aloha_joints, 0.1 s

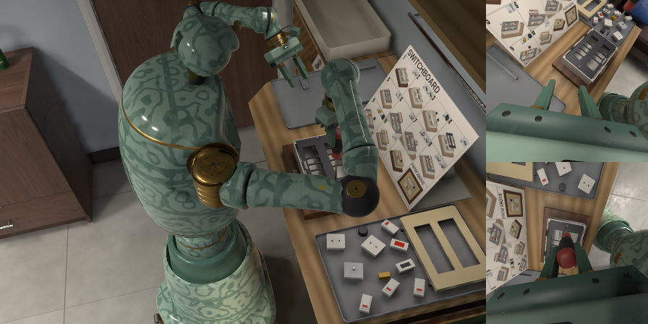R joints 101 32 -68 115 155 -140 -153, 416 -116 273, 0 1 -100, -93 -38 0, 28. L joints 42 79 -25 137 115 -70 -172, 407 216 216, 31 -59 -74, -88 -47 0, 44. Torso joints 267. Base. Camera 85 -1005 1242, 6 67 -74, 97 -21 -11
[0.725, 1.375, -0.443, 2.397, 2.002, -1.226, -2.998, 0.40, 1.768, 0.562, -1.191, 2.009, 2.699, -2.442, -2.675, 0.26, 0.267, 0.000, 0.000, 0.000]

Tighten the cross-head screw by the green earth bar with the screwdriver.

[0.725, 1.375, -0.443, 2.397, 2.002, -1.225, -2.998, 0.40, 1.743, 0.565, -1.189, 2.024, 2.675, -2.437, -2.674, 0.17, 0.267, 0.000, 0.000, 0.000]
